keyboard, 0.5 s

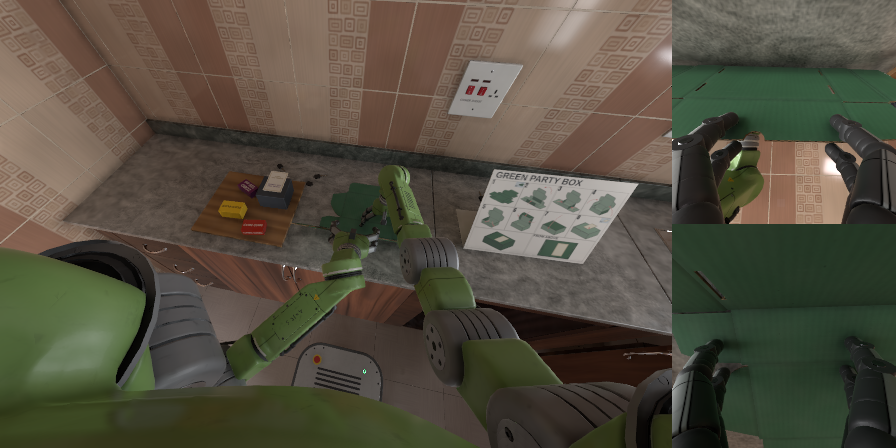R 179 748 501, 0 100 0, -98 0 21, 126, tips 18 -74 147, 18 75 146, -18 74 146, -18 -74 147. L 57 580 359, 17 60 78, -98 0 21, 100, tips 19 58 147, 18 -58 147, -18 -58 147, -18 58 147. Base. Head 12 56. Camera 1644, 0 83 56, 100 0 0

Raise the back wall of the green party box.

R> d1 f1 x8 thumb 0 1 -1 index 0 -1 1 L> d2 r2 w4 x1
